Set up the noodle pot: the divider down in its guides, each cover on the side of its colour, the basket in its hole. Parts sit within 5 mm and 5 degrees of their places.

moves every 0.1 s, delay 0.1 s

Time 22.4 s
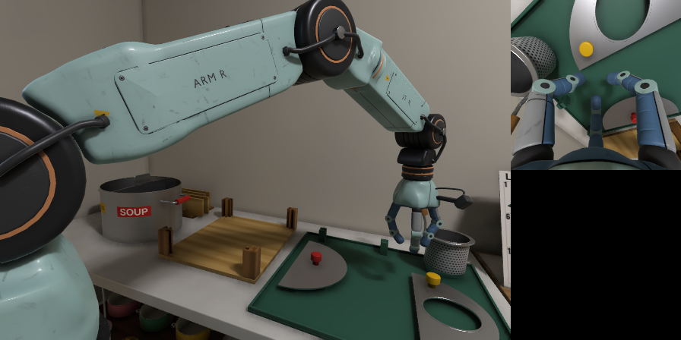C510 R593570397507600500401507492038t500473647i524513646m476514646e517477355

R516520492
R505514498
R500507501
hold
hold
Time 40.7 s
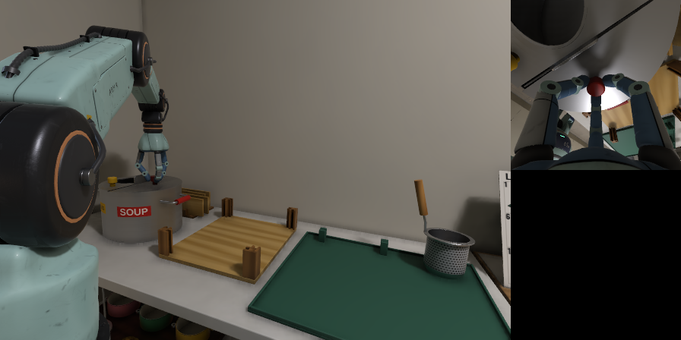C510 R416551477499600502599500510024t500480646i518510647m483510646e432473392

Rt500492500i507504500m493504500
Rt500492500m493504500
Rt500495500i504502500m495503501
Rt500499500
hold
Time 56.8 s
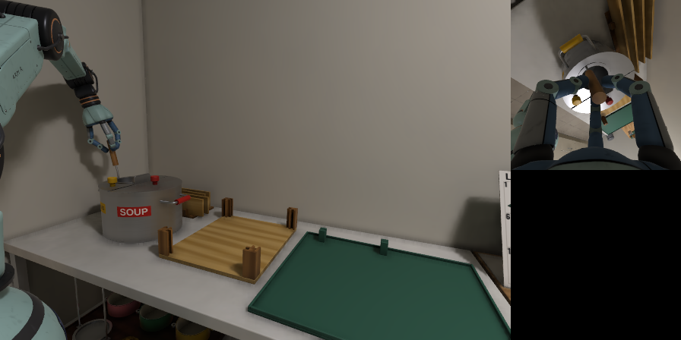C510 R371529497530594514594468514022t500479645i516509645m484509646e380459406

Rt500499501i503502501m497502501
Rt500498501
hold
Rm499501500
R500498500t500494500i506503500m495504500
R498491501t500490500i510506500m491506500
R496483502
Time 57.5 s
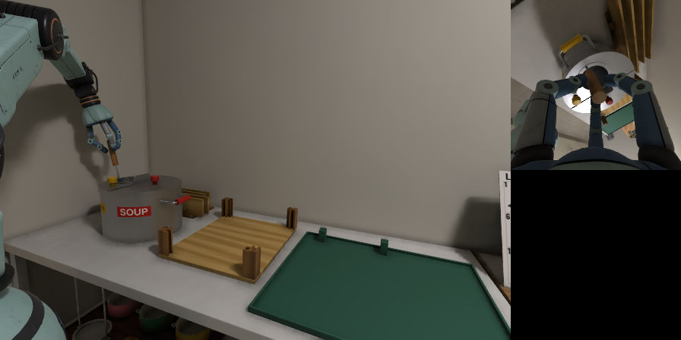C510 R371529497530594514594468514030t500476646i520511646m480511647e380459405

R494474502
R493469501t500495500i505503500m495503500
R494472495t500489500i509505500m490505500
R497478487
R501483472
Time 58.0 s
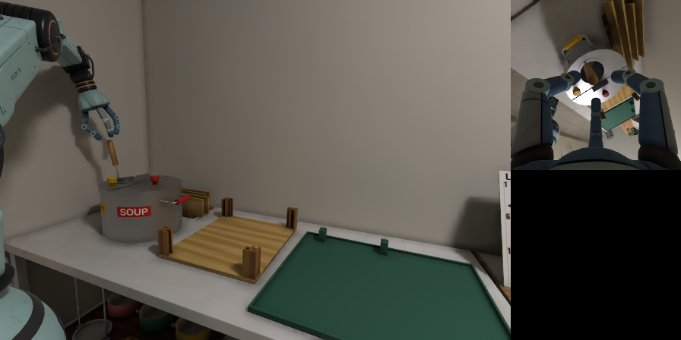C510 R369515497530594514594468514055t500464647i531518646m469518647e378459405

R504486458
R506489450m499501500
R507493450
R506496458
R505498470
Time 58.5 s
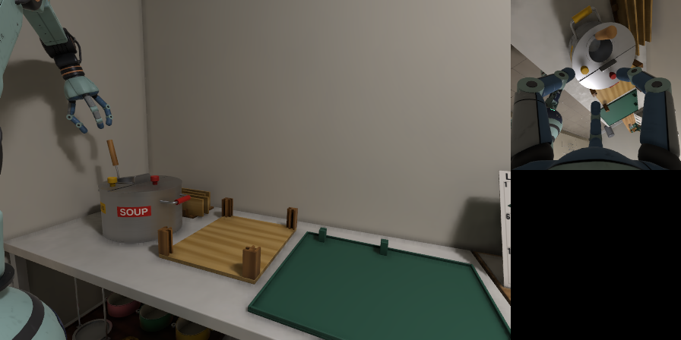C510 R372508473530594515593467514069t500457646i537521646m463521647e386435382

R503500482
R501500491
R500500496
R500500499499500500500
hold
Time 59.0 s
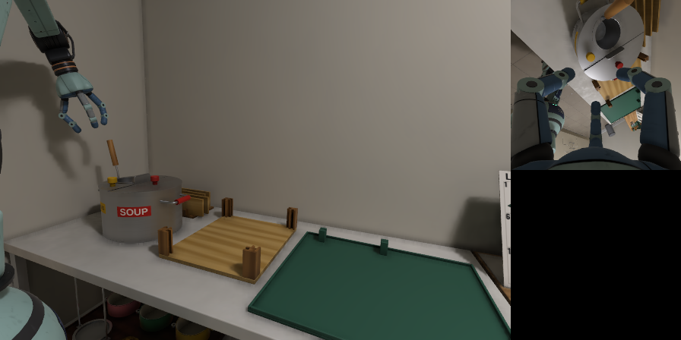C510 R373508466530594514594468514069t500457646i537521646m463521647e388432377

hold
hold
hold
hold
hold
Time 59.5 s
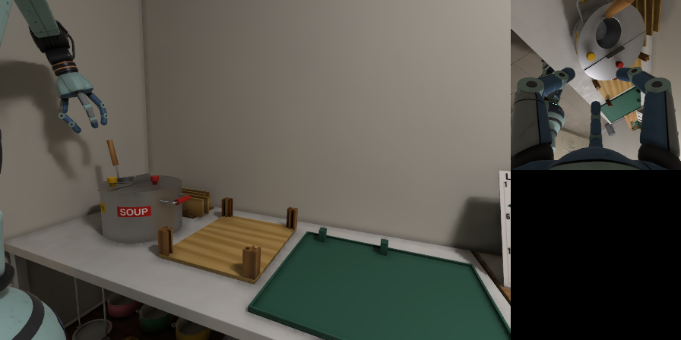C510 R373508466530594514594468515069t500457646i537521646m463521647e387432378

hold
hold
hold
hold
hold
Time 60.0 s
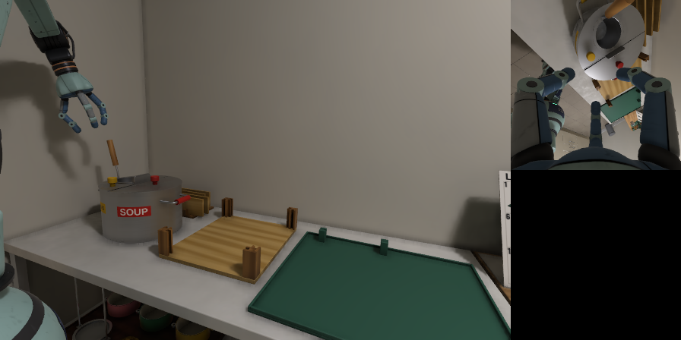C510 R373508466530594514594468515069t500457646i537521646m463521647e387432378

done
